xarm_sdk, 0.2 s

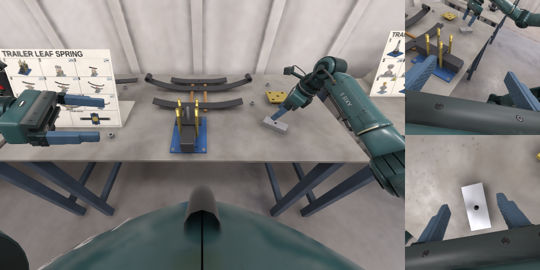R 593 -304 83, 21 30 -93, 80 -59 -1, 75. L 362 231 258, 30 -89 -34, -94 -33 4, 110. Base. Head 0 48. Camera 108 0 483, 67 0 -74, 0 -100 0
right.set_servo_cartesian([593.3, -304.0, 83.3, -179.5, -21.8, 53.3])
right.set_gripper_position(580)
left.set_servo_cartesian([361.6, 230.6, 257.7, 173.4, -70.3, -64.3])
left.set_gripper_position(850)
base.move(0.0, 0.0, 0.0)
head.move(-0.1, 48.0)

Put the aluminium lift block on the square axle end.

right.set_servo_cartesian([593.2, -306.0, 61.3, -179.9, -22.0, 53.5])
left.set_servo_cartesian([361.6, 230.5, 257.7, 173.4, -70.3, -64.3])
base.move(-0.2, 0.1, 0.0)
head.move(-0.1, 47.9)
